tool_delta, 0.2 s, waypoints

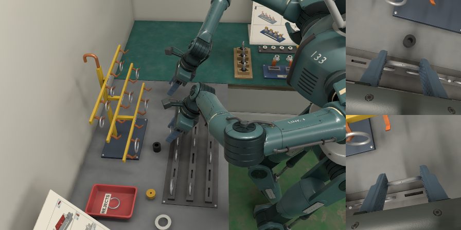R -37 851 979, -50 87 5, 11 1 99, 51. L -39 849 744, -49 87 5, 10 -1 99, 51. Base. Camera 969, -3 72 70, 100 4 0

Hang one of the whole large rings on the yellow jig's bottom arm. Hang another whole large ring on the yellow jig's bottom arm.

R533497513501499501494 L541518519500501501494 B499500500
